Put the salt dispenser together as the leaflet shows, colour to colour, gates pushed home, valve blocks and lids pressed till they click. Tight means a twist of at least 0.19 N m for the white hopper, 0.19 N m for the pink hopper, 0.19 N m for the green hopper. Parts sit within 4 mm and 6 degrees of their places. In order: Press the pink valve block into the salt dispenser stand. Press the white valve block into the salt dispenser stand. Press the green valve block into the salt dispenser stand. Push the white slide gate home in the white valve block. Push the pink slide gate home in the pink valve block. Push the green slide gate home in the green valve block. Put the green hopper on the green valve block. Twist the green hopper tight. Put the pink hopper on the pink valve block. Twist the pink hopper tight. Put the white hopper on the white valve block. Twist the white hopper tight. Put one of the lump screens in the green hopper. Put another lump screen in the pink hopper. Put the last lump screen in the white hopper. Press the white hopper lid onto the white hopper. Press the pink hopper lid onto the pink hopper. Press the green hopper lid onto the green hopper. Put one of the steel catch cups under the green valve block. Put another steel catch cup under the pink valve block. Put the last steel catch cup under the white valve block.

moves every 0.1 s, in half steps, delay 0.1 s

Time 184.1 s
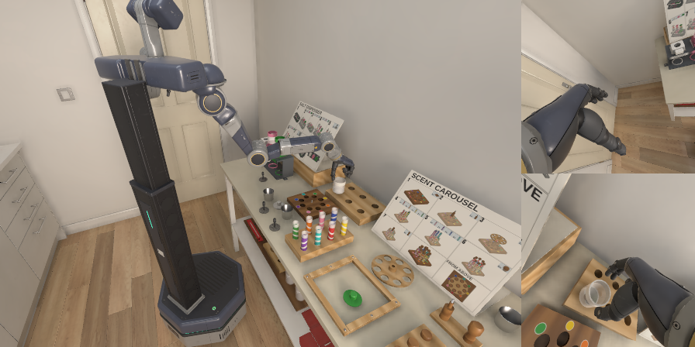C531 R590665519500600499591500540067t514506624i524588625m506588626r490540566l478539559e490622499 L375583627500600500441500420096t515512623i521394624m504394625r487393622l472396602e314593592

hold
hold
hold
R500510498
R500522498502500501500
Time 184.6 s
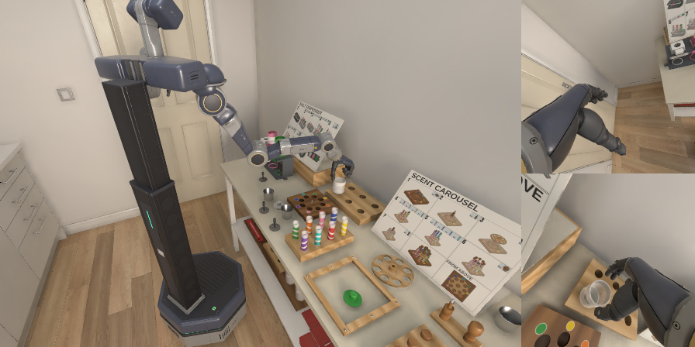C531 R590666520500600499591500540067t514506624i524588625m506588626r490540566l478539559e490622499 L375583627500600500441500420096t515512623i521394624m504394625r487393622l472396602e314593592

R498526499
R500526498
R498526499
R498520499
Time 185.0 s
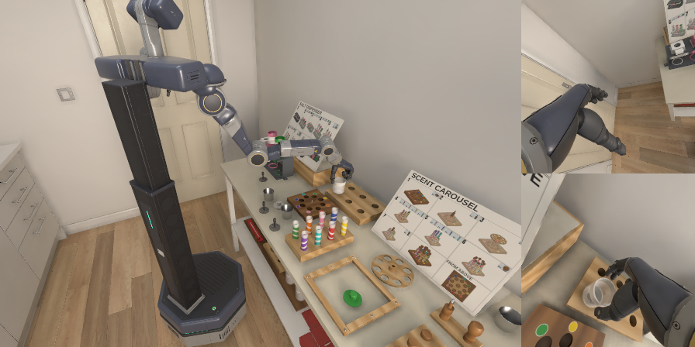C531 R590672519499600500591500540067t514506624i524588625m506588626r490540566l478539559e490622499 L375583627500600500441500420096t515512623i521394624m504394625r487393622l472396602e314593592

R498510499
hold
hold
Rt501504500i500496500m500496500
Rt501505500i500495500m500495500
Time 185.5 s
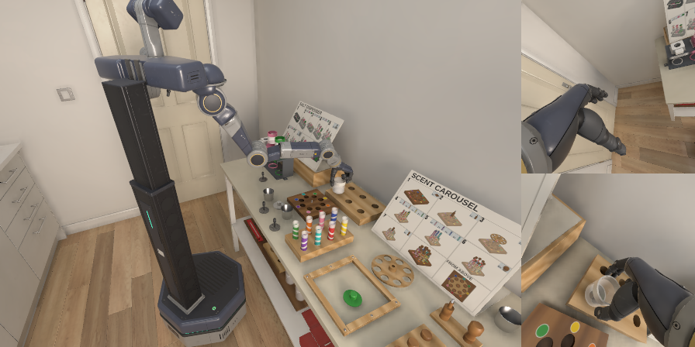C531 R589674519500600500591500540066t514506624i524587625m506587626r490540566l478539559e490622499 L375583627500600500441500420096t515512623i521394624m504394625r487393622l472396602e314593592

Ri500495500m500495500
Rt500504500i500495500m500495500
Rt500504500i500495500m500495500
Rt500504500i500495500m500495500
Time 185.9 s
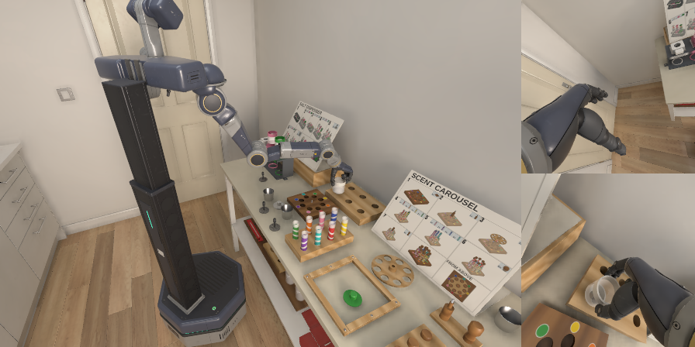C531 R589674520500600500591500540055t515511624i524581625m506581626r490540566l478539559e490622499 L375583627500600500441500420096t515512623i521394624m504394625r487393622l472396602e314593592

Ri500499500m500498499
Rt501512499i500496500m500495499r500500498l501501498
Rt501521497i499492499m500491498r500500497
Rt501522497i499490499m500490498r500500497l501500497
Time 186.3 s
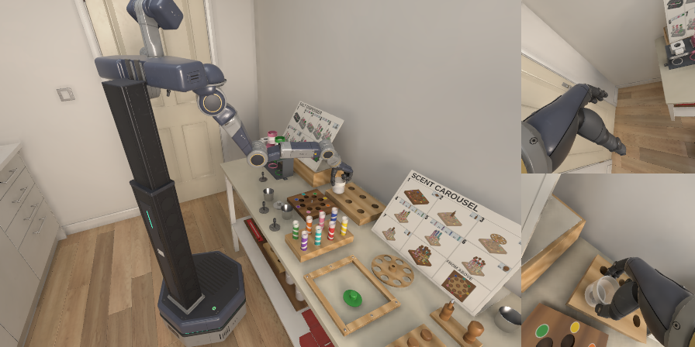C531 R589674520500600500591500540052t515512624i524580626m506580625r490540565l479539558e490622499 L375583627500600500441500420096t515512623i521394624m504394625r487393622l472396602e314593592

R500496498t501523496i499487498m499487497r500500497l500500498
R500482500r500500497l500500498
R498464500500498498500r500500497l500500498
R491448506500494500500m500488497r500500497l501501498
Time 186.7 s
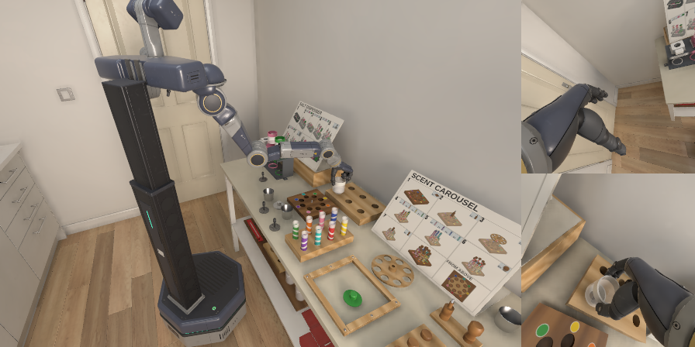C531 R590671520500600500591500541051t515513624i524579625m506579625r490540561l479540555e490622499 L375583627500600500441500420096t515512623i521394624m504394625r487393622l472396602e314593592

R481438515500488500500
R468432530500476500500r500501497l500501498
R455434544500466500500
R450434547500462500500
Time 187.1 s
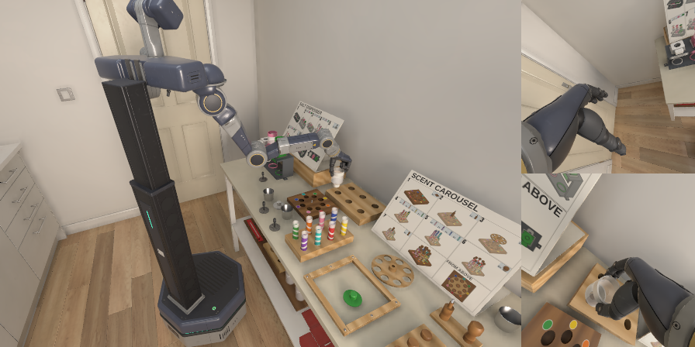C531 R584658525501600500585500553051t515513624i524579625m506579625r490541558l479541553e488623500 L375583627500600500441500420096t515512623i521394624m504394625r487393622l472396602e314593592

R450434549500462502500r499501499l500501499
R452432549500462502500
R452432547500462502500
R450434547500462502500r500501499l500500499
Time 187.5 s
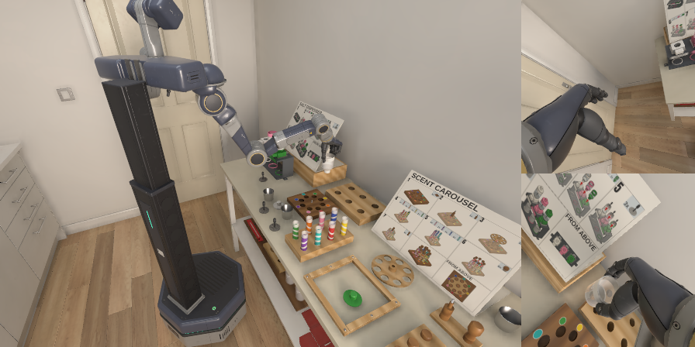C531 R573643536501600500566500575051t515513624i524579625m506579625r490542557l478542552e489622502 L375583627500600500441500420096t515512623i521394624m504394625r487393622l472396602e314593592

R450434549500462502500
R450438549500462502500
R450442549500462500500
R452446547500464500500
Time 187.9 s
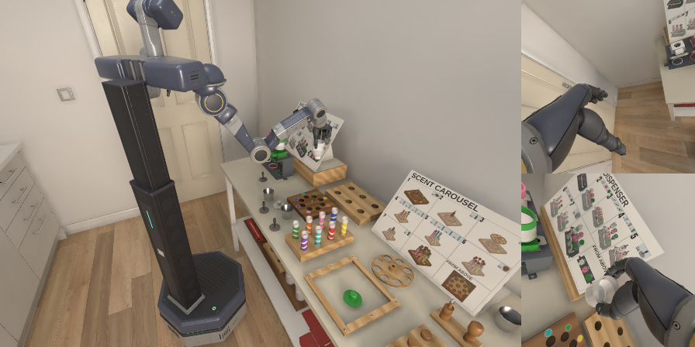C531 R562630547500600499542500591051t515513624i524579625m506579625r490542556l478542551e493619505 L375583627500600500441500420096t515512623i521394624m504394625r487393622l472396602e314593592

R452446547500464502500
R452448547500464502500
R455452544500464502500
R465462533500472502500
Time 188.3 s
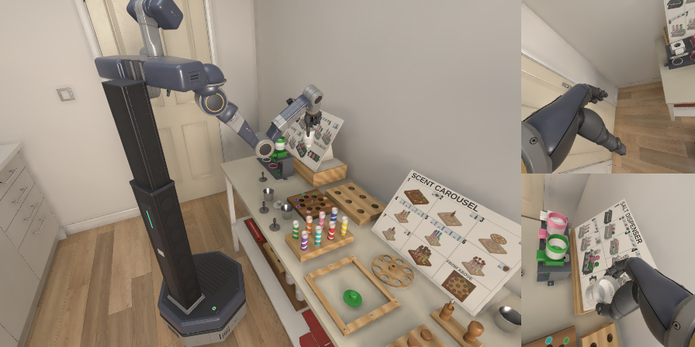C531 R551618558501600499515501599051t515513624i524579625m506579625r490542556l478542551e497614510 L375583627500600500441500420096t515512623i521394624m504394625r487393622l472396602e314593592

R476474520502482501500
R488488509
R496496501500498500500
hold
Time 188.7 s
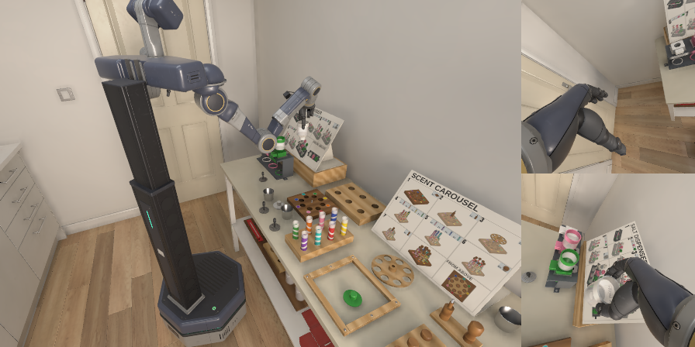C531 R547614562500600500504500600051t515513624i524579625m506579625r490542556l478542551e498612512 L375583627500600500441500420096t515512623i521394624m504394625r487393622l472396602e314593592

hold
hold
hold
B501502498
B502508494
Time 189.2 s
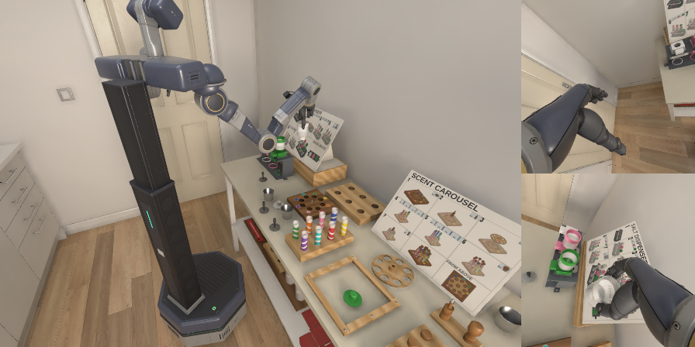C531 R547614562500600500504500600051t515513624i524579625m506579625r490542556l478542551e498612512 L375583628500600500440500420096t515512623i521394624m504394625r487393622l472396602e314593592

B504517487
B507526481
B510534475
B512541469
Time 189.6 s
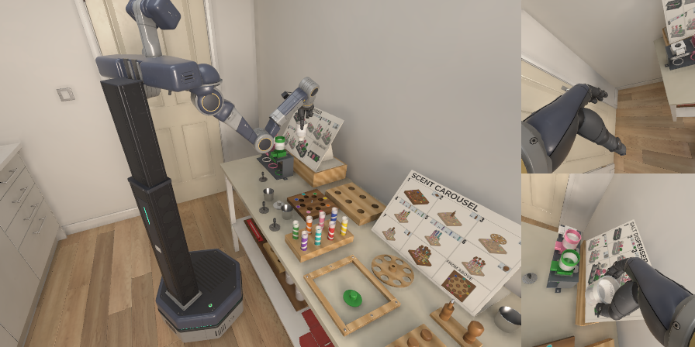C531 R544614561500600500510500600051t515513624i524579625m506579625r490542556l478542551e492612515 L376583637500600500436500423096t515512623i521394624m504394625r487393622l472396602e313593605

R497498503 B514547463
B516552459
B517556457
B518559454
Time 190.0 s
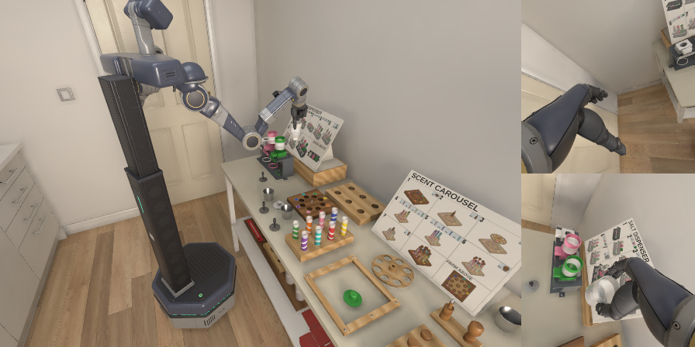C531 R536614563500600500522500598051t515513624i524579625m506579625r490542556l478542551e479612523 L379583658500600500427500432096t515512623i521394624m504394625r487393622l472396602e312593634

B519561453
B519562452
B518561453
B518559454
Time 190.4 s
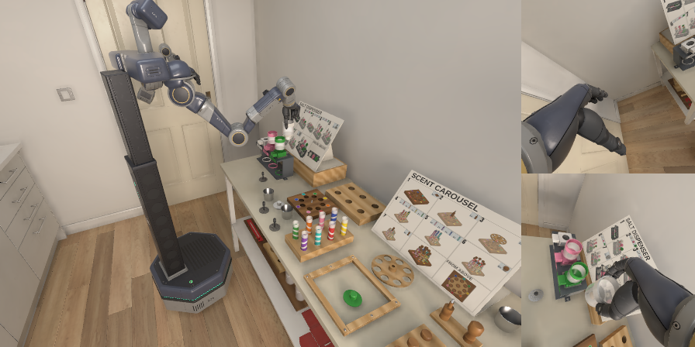C531 R527613565500600500536500593051t515513624i524579625m506579625r490542556l478542551e464612534 L385583683500600500418500443096t515512623i521394624m504394625r487393622l472396602e316593669

B517555457
B515551460
B513546465
B512539470
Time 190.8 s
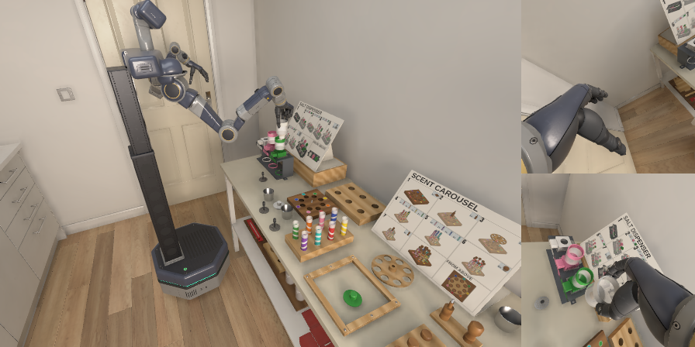C531 R520614569500600500547500588051t515513624i524579625m506579625r490542556l478542551e454612545 L394583703500600500411500454096t515512623i521394624m504394625r487393622l472396602e324593697

B510532475
B507524481
B504516488
B502507495
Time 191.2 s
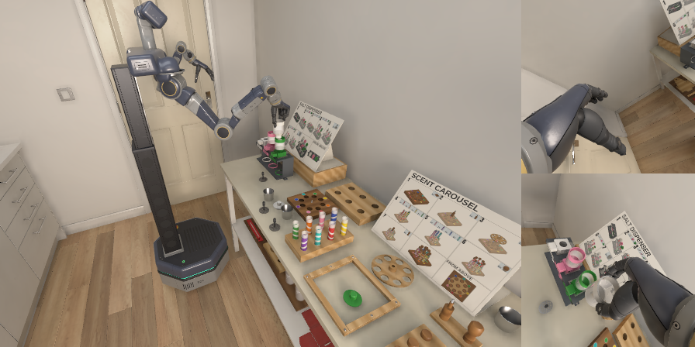C531 R517614571500600499552501585051t515513624i524579625m506579625r490542556l478542551e449612550 L399583712500600499409500459096t515512623i521394624m504394625r487393622l472396602e329593711

hold
hold
hold
hold
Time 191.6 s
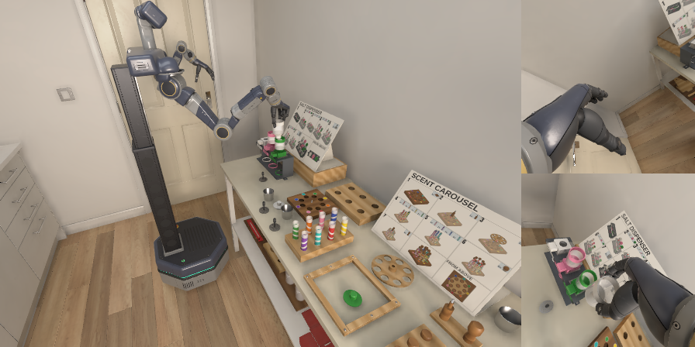C531 R517614569500600500553500585051t515513624i524579625m506579625r490542556l478542551e449612551 L399583711500600500409500459096t515512623i521394624m504394625r487393622l472396602e329593711

hold
R495498514500494500500
R492498525500486500500
R485500541500476500500
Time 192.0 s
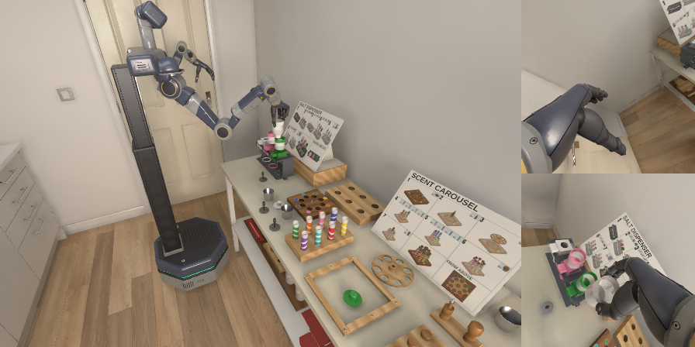C531 R516614573500600500548500588051t515513624i524579625m506579625r490542556l478542551e450612551 L399583712500600500409500459096t515512623i521394624m504394625r487393622l472396602e329593711

R483500556500468500500
R483500564500464500500
R481500566502464500500
R479502567502464500500
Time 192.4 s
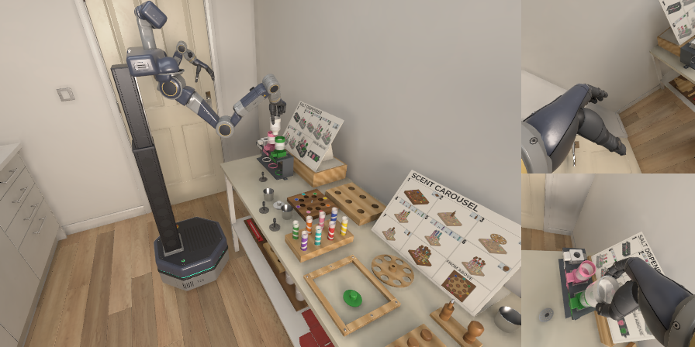C531 R512614587500600500524500597051t515513624i524579625m506579625r490542556l478542551e451610556 L399583712500600500409500459096t515512623i521394624m504394625r487393622l472396602e329593711

R479500567500464500500
R481498564500462500500
R481500564500462500500
R481500564502464500500
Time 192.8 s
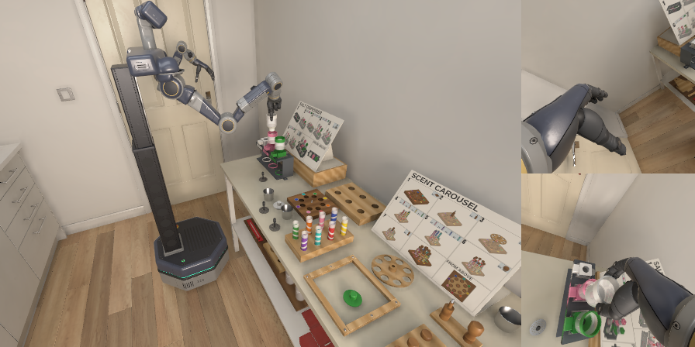C531 R508614602500600499495501600051t515513624i524579625m506579625r490542556l478542551e454607561 L399583712500600500409500459096t515512623i521394624m504394625r487393622l472396602e329593711

R479500567502464500500
R481500566500464500500
R481506564500464500500
R481530558502468500500
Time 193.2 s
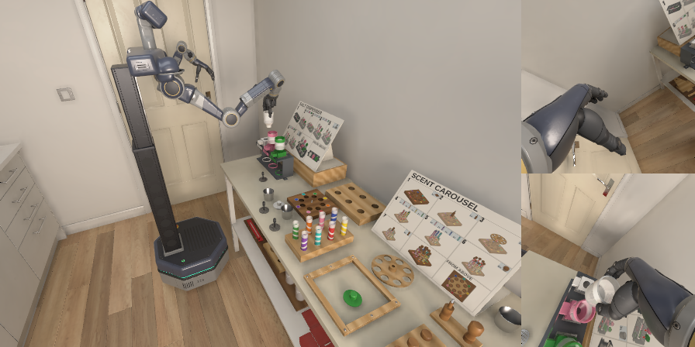C531 R504615617500600499467501594051t515513624i524579625m506579625r490542556l478542551e456602568 L399583712500600500409500459096t515512623i521394624m504394625r487393622l472396602e329593711

R484558551502470500500
R487582540500476500500
R491588529500484500500
R494572518502488500500
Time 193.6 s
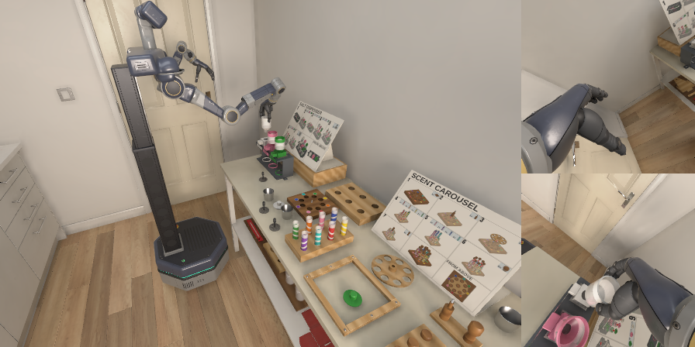C531 R501632627500600499450501587051t515513624i524579625m506579625r490542556l478542551e454603572 L399583712500600500409500459096t515512623i521394624m504394625r487393622l472396602e329593711

R496546509502492500500
R497520503
R498504499t503523496i498488498
hold
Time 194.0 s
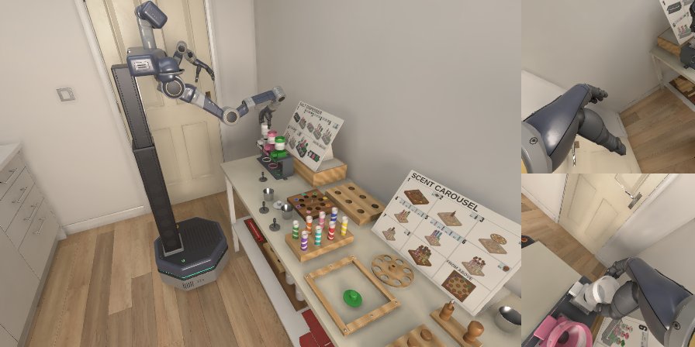C531 R501638629500600500447500585051t515513624i524579625m506579625r490542556l478542551e453603573 L399583712500600500409500459096t515512623i521394624m504394625r487393622l472396602e329593711

hold
hold
hold
R497498495
Rt500523496m501489498
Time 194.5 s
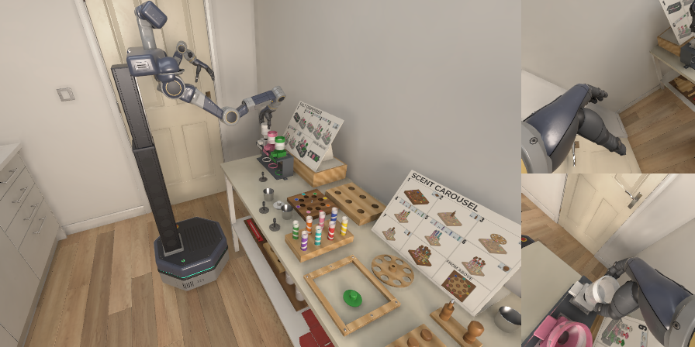C531 R501638629500600500447500585051t516513624i523579625m506579625r490542556l478542551e453603573 L399583712500600500409500459096t515512623i521394624m504394625r487393622l472396602e329593711

R499498496
hold
hold
R497502497
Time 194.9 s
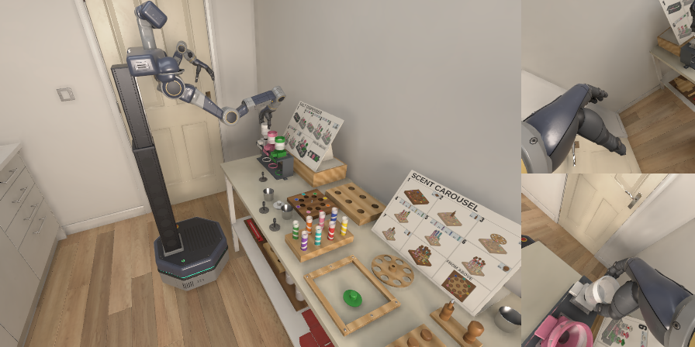C531 R501638628500600500447500585051t515513624i523579625m507579626r490542556l478542551e453603572 L399583712500600500409500459096t515512623i521394624m504394625r487393622l472396602e329593711

R495506497501500498500
R495508497
R497506497
R499506496
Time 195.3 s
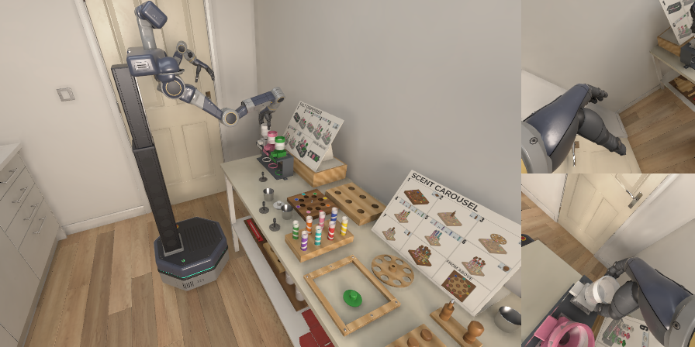C531 R500640628501600500447500585051t515513624i523579625m507579626r490542556l478542551e452605572 L399583712500600500409500459096t515512623i521394624m504394625r487393622l472396602e329593711

R499506496
R497506497
R497504497
hold
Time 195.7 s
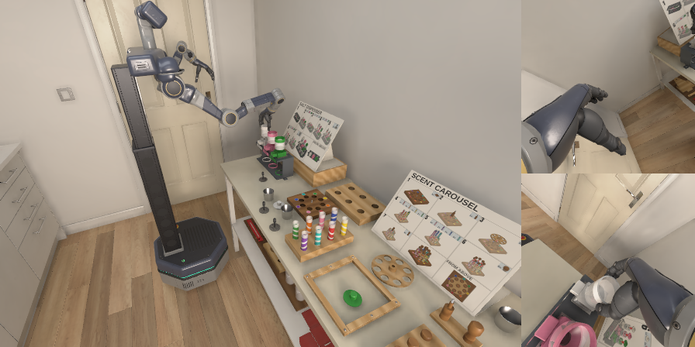C531 R500641628501600500447500585051t515513624i523578625m507579626r490542556l478542551e452605572 L399583712500600500409500459096t515512623i521394624m504394625r487393622l472396602e329593711

R498500499
hold
hold
R500500498500526500500
R500500498500556500500
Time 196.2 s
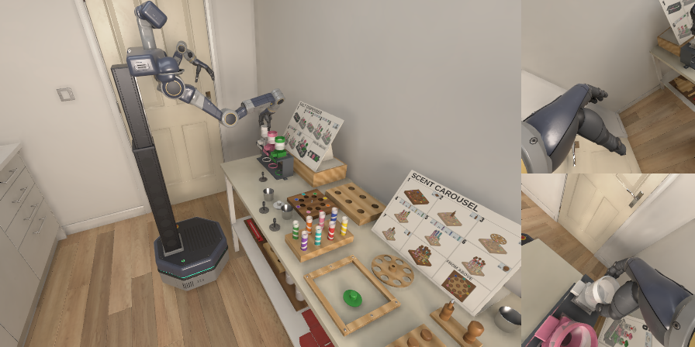C531 R500641628501600500454500589051t515513624i524578625m507579626r490542556l478542551e451607571 L399583712500600500409500459096t515512623i521394624m504394625r487393622l472396602e329593711

R498500499500580500500
R498500499502598500500
R500500498502604500500
R499500496502606500500t504523496m499489497
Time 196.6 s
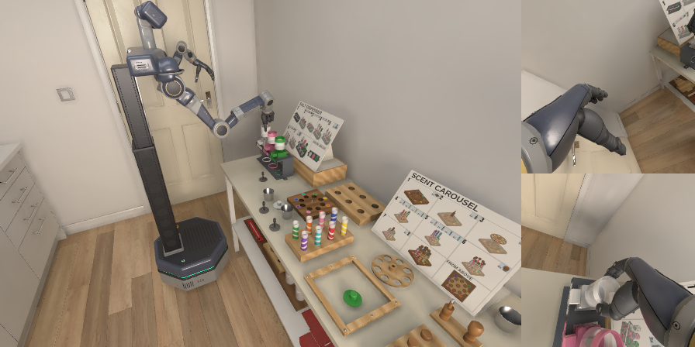C531 R500642628501600500521500598051t514513624i524578625m507579626r490542556l478542551e436621568 L399583712500600500409500459096t515512623i521394624m504394625r487393622l472396602e329593711

R499500496500606500500
R497500497500604500500
R498500499502604500500
R497500497502606500500
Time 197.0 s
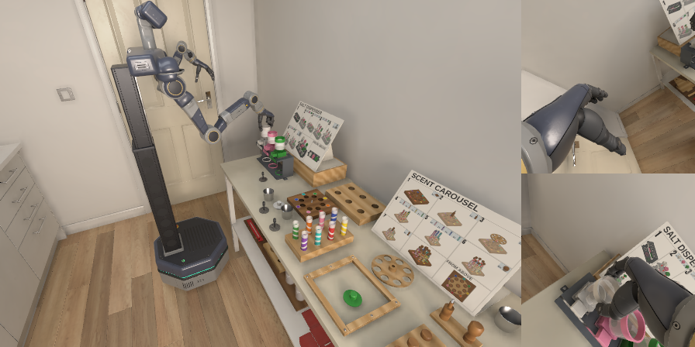C531 R501642628500600500585499552051t515513624i523579625m506579625r490542556l478542551e425626570 L399583712500600500409500459096t515512623i521394624m504394625r487393622l472396602e329593711

R497500497500606500500
R498500499500606500500
R498500499500606500500
R497500497498602500500
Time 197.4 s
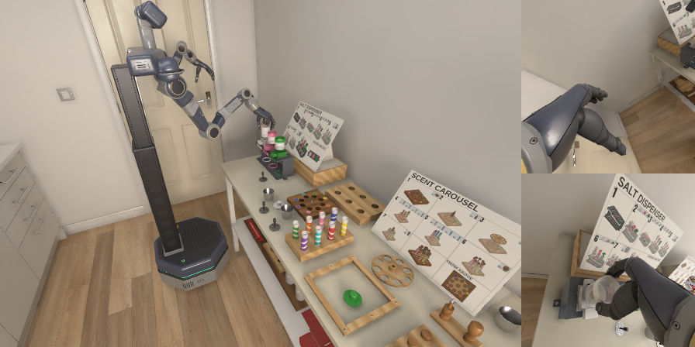C531 R501642628501600501597500475051t516514624i523579625m506580625r490542556l478542551e426622580 L399583712500600500409500459096t515512623i521394624m504394625r487393622l472396602e329593711

R497500497498588500500
R497500497500568500500
R497498497500538500500
hold
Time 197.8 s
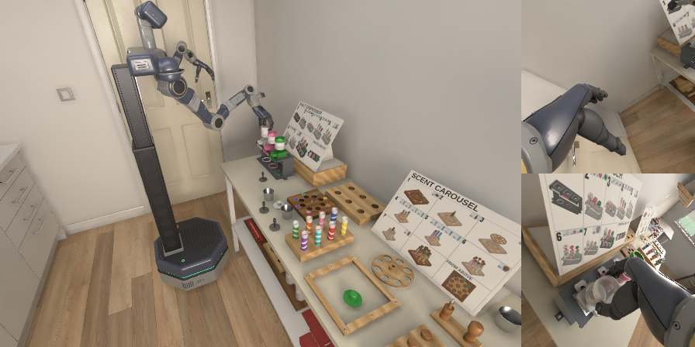C531 R501642628501600501572499431051t516514624i523579625m507579625r490542556l478542551e430615590 L399583712500600500409500459096t515512623i521394624m504394625r487393622l472396602e329593711

hold
R498500499498496500500t500517498i499490499m500491498
R498500499498494500500t500506500i500497500m500497500
R497500497500492500500t500499500i500501500m500501500
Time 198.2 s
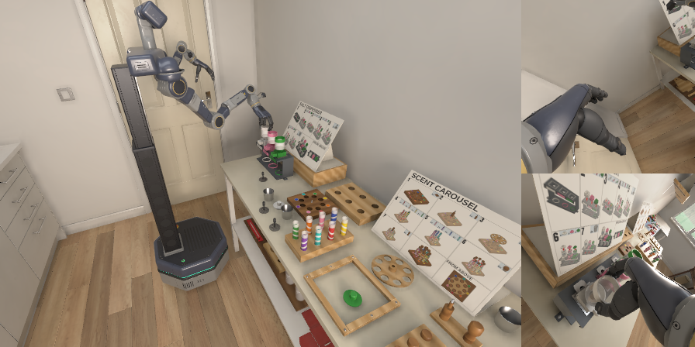C531 R501642628501600500573499432052t516513624i523580625m507580626r490542556l478542551e430615590 L399583712500600500409500459096t515512623i521394624m504394625r487393622l472396602e329593711

R498500499500488500500t500498500i500502500m500502500
R498500499500470500500t499497500i500503500m500503500
R499500496500446500500t499496500i500503500m500504500
R499498496500422500500i500503500m500504500r500500503l500499504
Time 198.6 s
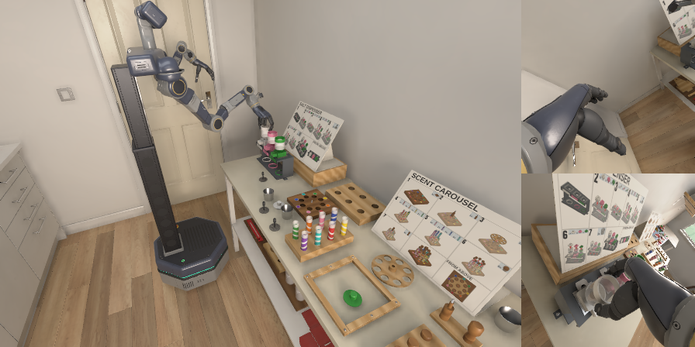C531 R500642628501600500588499452059t516510624i524584625m506584626r490542556l478542551e428619585 L399583712500600500409500459096t515512623i521394624m504394625r487393622l472396602e329593711

R499498496500406500500t499498500i500502500m500502500r500499504l500499503
R499498496500398500500r500498507l501498506
R499498496500398500500t499500500l500499503
R500498498500398500500r500501503l500500503
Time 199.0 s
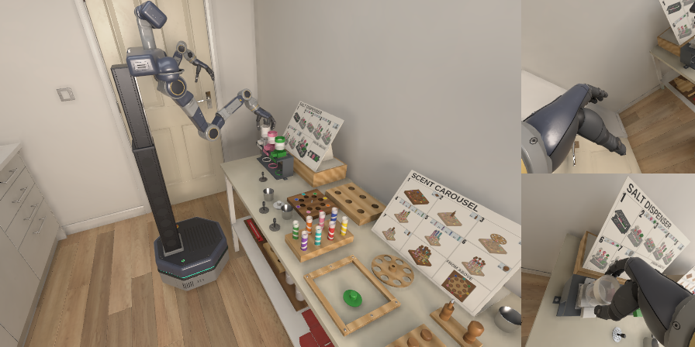C531 R500642628500600500597500525063t515508624i524585625m506586626r490540563l478539557e424626573 L399583712500600500409500459096t515512623i521394624m504394625r487393622l472396602e329593711

R500498498500398500500r500500502l500500502
R501498496502398500500r500500502l501499502
R501498496502398500500l501500501
R501498496500396500500r500499501l501500501
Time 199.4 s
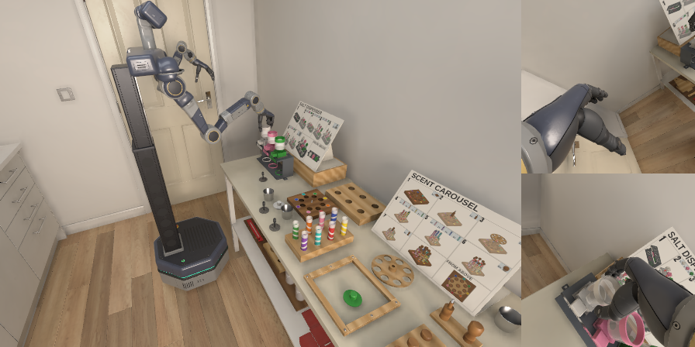C531 R500642628501600500551500586063t515508624i524585625m506586626r490541565l479539559e430624568 L399583712500600500409500459096t515512623i521394624m504394625r487393622l472396602e329593711

R499498496500396500500
R499498496500398502500
R500498498500400502500
R500496498500414502500
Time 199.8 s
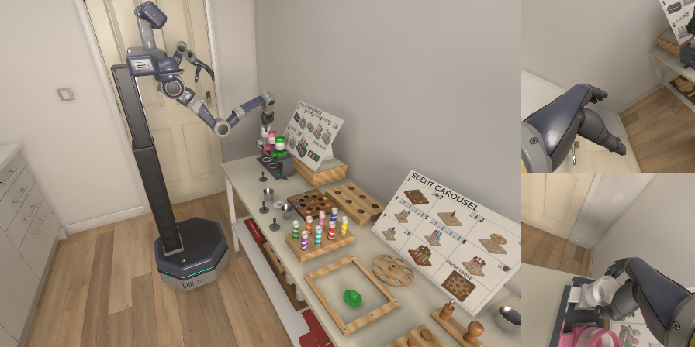C531 R501642628501600500476500597063t515508624i524585625m506586626r490540566l479539559e446613569 L399583712500600500409500459096t515512623i521394624m504394625r487393622l472396602e329593711

R499496496500434500500
R499498496500464500500
R497498497
hold
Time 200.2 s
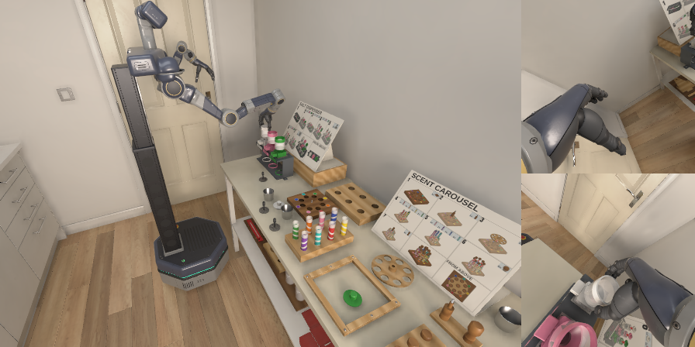C531 R501642628501600500447500585063t515508624i524585625m506586626r490540566l479539559e452605572 L399583712500600500409500459096t515512623i521394624m504394625r487393622l472396602e329593711

hold
R499500496500504500500t500504500i500496500m500496500
R499500496500506500500t500505500i500495500m500495500
R500498498500508500500i500495500m500495500
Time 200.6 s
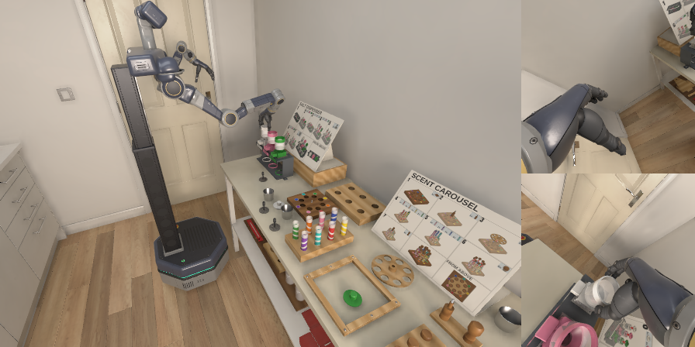C531 R501642628501600500449500586056t515511624i524582625m506583626r490540566l479539559e452606571 L399583712500600500409500459096t515512623i521394624m504394625r487393622l472396602e329593711

R500498498500508500500t500504500i500495500m500494500
R497498497502510500500t500499500i500499500m500494500
R497498497502516500500t500503500i500499500m500498499
R499500496500534500500t501512499i499495499m500495498r500501498l500500499
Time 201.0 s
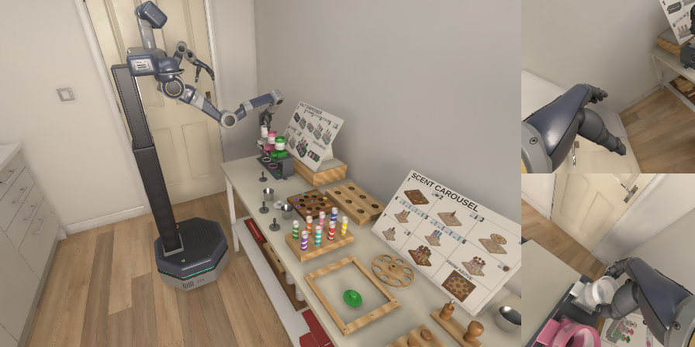C531 R500642628501600501457500590054t514511625i524580626m506579626r490540566l479539559e450608571 L399583712500600500409500459096t515512623i521394624m504394625r487393622l472396602e329593711

R499500496500554500500t502521497i499491499m500492497r500500497l500500497
R499500496500576500500t503523497i499490499m499490498r500500497
R498498499500592500500t503523496i499488498m499488497r500500497l501500497
R498498499502600500500r500500497
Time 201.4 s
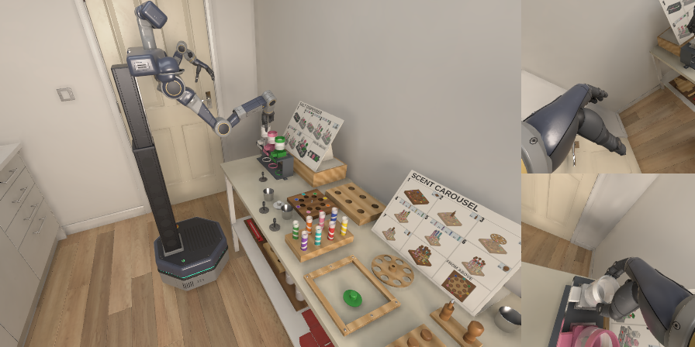C531 R501642628501600500511500599051t515514624i524580625m506579625r490540562l479539556e439619568 L399583712500600500409500459096t515512623i521394624m504394625r487393622l472396602e329593711

R498500499502600500500r500500497l501501498
R498500499500600500500r500500497l500500498
R498498499500600500500
R498498499500600500500i499488499r500501497l500500498
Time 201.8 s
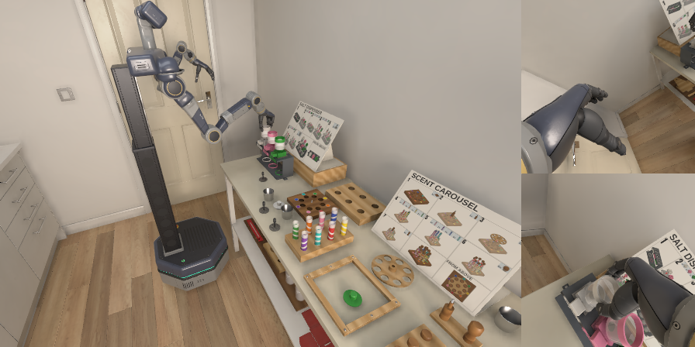C531 R501642628500600500577500564051t515514624i524580625m506579625r490540559l479539554e427626568 L399583712500600500409500459096t515512623i521394624m504394625r487393622l472396602e329593711

R498500499500602500500
R498500499500602500500
R498500499500600500500i499487498r499501499l500501499
R498498499500600500500
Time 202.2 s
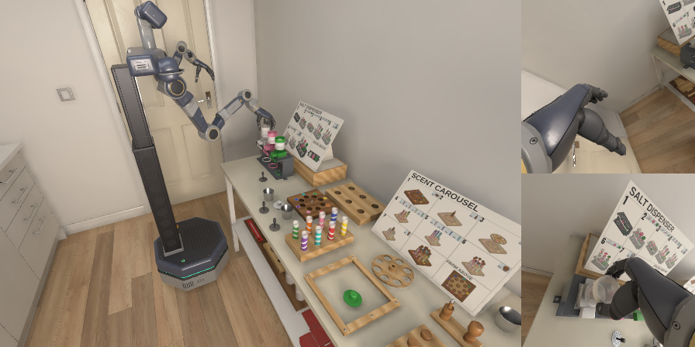C531 R501642628500600501600500492050t515514624i524580625m506579625r490541557l479540552e425624577 L399583712500600500409500459096t515512623i521394624m504394625r487393622l472396602e329593711

R498498499500600500500
R498498499498586500500r500502499l500501499
R498498499498564500500
R498498499498536500500
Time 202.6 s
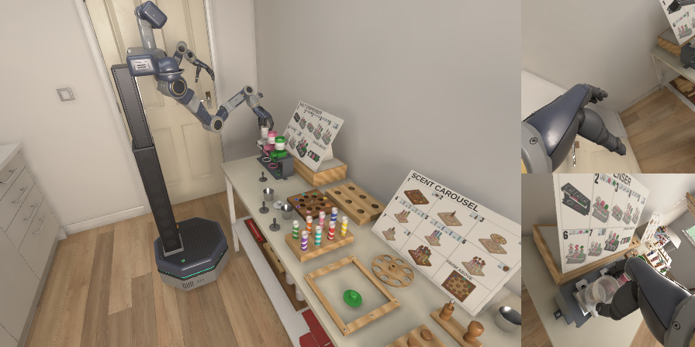C531 R501642628501600501575499434051t515513624i524579625m506579625r490543556l478542551e429616589 L399583712500600500409500459096t515512623i521394624m504394625r487393622l472396602e329593711

hold
hold
R498498499500496500500t502517498i499491499m500491499
R498498499500494500500t500506500i500497500m500497500
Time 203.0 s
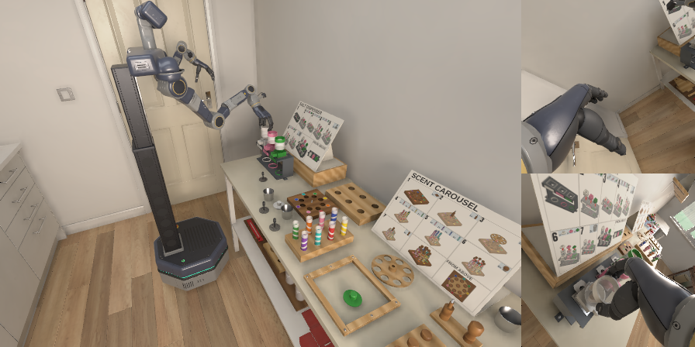C531 R501642628501600500573499431051t515513624i524579625m506579625r490543556l478542551e430614590 L399583712500600500409500459096t515512623i521394624m504394625r487393622l472396602e329593711

R498498499500492500500t500499500i500501500m500501500
R500498498500488500500t499498500i500502500m500502500
R500498498500468500500t500497500i500503500m500503500
R499500496500446500500t500496500i500503500m500504500
